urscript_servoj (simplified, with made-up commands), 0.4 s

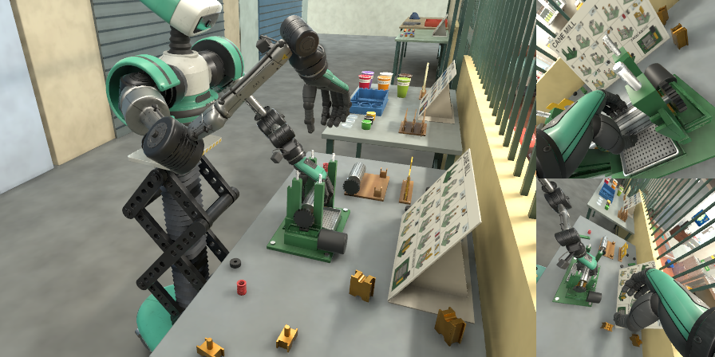R joints 77 43 -33 83 94 -103 -32, 505 -225 419, -1 0 -100, 34 94 0, 42, tips 15 18 124, 21 75 125, 4 76 126, -12 76 121, -28 78 109. L joints 39 19 -61 109 7 -91 63, 447 -9 96, 1 0 -100, -100 -1 -1, 43, tips 15 -18 124, 21 -76 125, 5 -77 125, -12 -78 122, -28 -75 109. Torso joints 316. Base. Camera 708 -1060 706, -32 84 -44, 93 36 -1
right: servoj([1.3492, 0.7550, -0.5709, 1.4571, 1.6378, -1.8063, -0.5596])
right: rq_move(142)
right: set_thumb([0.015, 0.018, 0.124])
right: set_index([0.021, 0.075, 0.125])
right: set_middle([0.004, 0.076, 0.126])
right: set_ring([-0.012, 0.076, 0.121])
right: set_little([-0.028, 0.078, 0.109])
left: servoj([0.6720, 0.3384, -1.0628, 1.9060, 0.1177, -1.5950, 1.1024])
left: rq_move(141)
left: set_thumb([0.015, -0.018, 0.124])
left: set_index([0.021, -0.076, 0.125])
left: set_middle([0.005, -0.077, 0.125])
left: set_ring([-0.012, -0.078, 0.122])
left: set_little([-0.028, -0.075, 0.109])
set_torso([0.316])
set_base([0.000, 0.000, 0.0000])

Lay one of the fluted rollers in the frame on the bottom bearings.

right: servoj([1.3487, 0.7561, -0.5697, 1.4598, 1.6389, -1.8066, -0.5581])
right: rq_move(143)
right: set_index([0.021, 0.076, 0.125])
right: set_little([-0.027, 0.078, 0.109])
left: servoj([0.6666, 0.3395, -1.0652, 1.9005, 0.1122, -1.5847, 1.1039])
left: rq_move(181)
left: set_thumb([0.016, -0.050, 0.115])
left: set_index([0.021, -0.059, 0.121])
left: set_middle([0.005, -0.067, 0.122])
left: set_ring([-0.012, -0.075, 0.121])
left: set_little([-0.028, -0.073, 0.109])
